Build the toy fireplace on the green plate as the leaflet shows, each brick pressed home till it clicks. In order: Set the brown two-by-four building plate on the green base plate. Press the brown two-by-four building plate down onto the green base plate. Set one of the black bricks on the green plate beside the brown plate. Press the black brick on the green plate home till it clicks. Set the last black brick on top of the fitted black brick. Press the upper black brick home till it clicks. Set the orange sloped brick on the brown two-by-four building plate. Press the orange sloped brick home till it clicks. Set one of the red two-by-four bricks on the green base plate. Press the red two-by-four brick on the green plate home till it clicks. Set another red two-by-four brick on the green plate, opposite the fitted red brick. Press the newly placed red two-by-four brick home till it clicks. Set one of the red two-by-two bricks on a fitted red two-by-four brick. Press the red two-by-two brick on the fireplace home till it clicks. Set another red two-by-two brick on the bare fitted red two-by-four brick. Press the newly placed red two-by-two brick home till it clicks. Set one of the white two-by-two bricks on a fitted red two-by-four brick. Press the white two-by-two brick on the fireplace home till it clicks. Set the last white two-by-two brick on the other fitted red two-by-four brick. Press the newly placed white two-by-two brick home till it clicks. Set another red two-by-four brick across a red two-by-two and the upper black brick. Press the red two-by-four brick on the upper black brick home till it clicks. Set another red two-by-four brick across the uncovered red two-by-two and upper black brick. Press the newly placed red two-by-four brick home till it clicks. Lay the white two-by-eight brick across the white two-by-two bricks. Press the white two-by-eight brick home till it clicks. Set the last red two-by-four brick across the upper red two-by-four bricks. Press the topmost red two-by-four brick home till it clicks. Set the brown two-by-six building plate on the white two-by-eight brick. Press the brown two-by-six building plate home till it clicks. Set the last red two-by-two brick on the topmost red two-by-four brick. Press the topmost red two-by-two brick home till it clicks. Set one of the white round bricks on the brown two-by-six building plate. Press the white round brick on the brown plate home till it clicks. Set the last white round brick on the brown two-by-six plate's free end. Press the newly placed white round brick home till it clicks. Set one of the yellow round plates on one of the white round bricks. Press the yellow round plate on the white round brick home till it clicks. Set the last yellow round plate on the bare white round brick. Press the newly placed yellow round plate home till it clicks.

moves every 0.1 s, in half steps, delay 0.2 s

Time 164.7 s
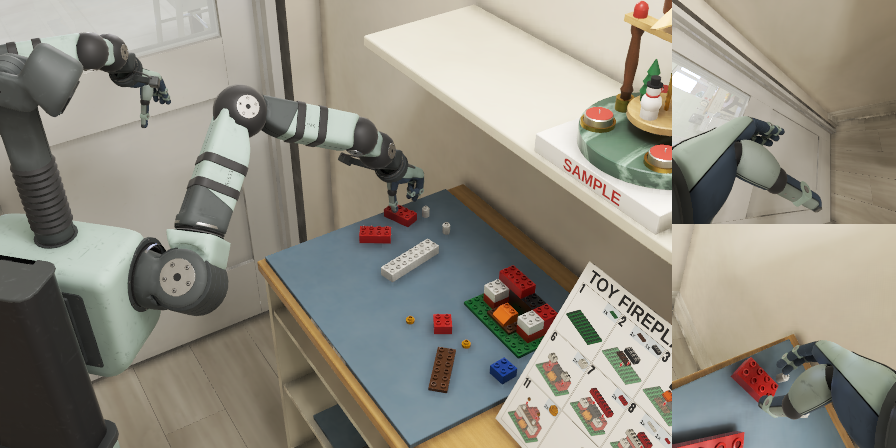C538 R522752593500600499566500575041t513512605i520566605m506567605r492533555e450673549 L394711621500600499473499404081t513510603i518411604m503411605r489410602e330654559

hold
hold
hold
R500516498
R500532498498498500500
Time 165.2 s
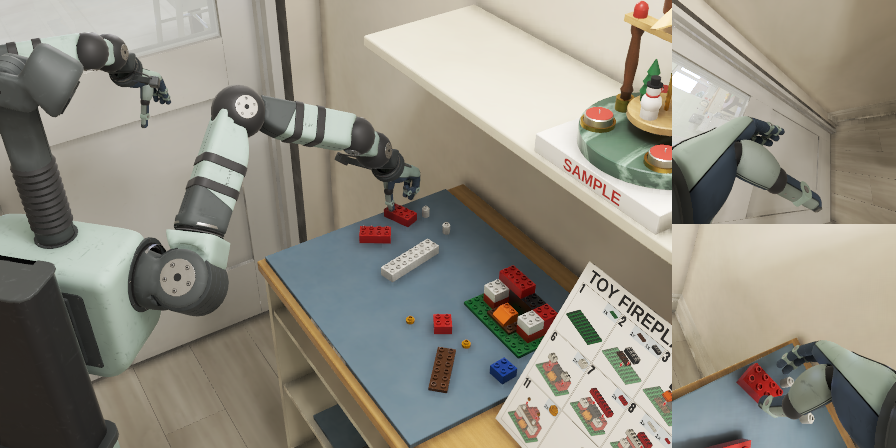C538 R521753594500600500566500575041t513512605i520566605m506567605r492533555e449673550 L394711621500600499473499404081t513510603i518411604m503411605r489410602e330654559

R500532498
R500522498
R498510498
hold
